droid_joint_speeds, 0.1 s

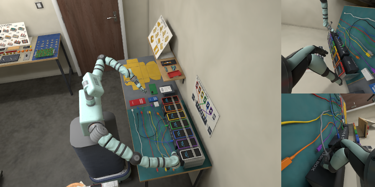R joints 52 48 -41 37 134 -72 -105, 612 -376 35, 49 -2 -87, -2 100 -3, 3, tips 18 27 90, 15 49 92, 6 38 52. L joints 66 93 -63 127 95 -27 -27, 470 219 276, 59 -4 -81, -18 97 -17, 81, tips 13 10 103, 18 -89 104, 3 -90 105. Torso joints 279. Base. Camera 217 -1023 1635, 12 66 -75, 98 -22 -3

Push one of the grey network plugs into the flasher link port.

[0.03, -0.03, 0.00, -0.08, 0.00, -0.02, -0.02, 1.00, 0.000, 0.000, 0.000, 0.000, 0.000, 0.000, 0.000, 0.000, 0.000, 0.00, 0.01, 0.00, 0.01, -0.01, 0.00, 0.01, 0.00, 0.000, 0.000, 0.000, 0.000, 0.000, 0.000, 0.000, 0.000, 0.000, 0.000, 0.000, 0.000, 0.00]
